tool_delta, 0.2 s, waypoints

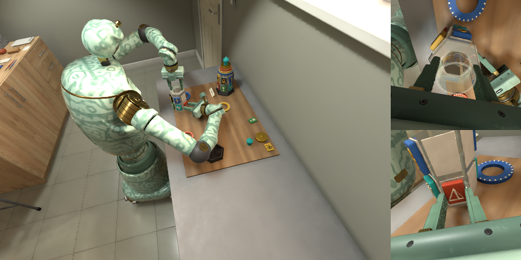R -125 735 772, -79 27 56, 58 1 82, 31. L -173 619 805, 0 100 0, 100 0 -10, 52. Base. Camera 787, -8 78 62, 99 11 0

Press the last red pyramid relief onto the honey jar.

R501500507500501500469 L500501505500500500490
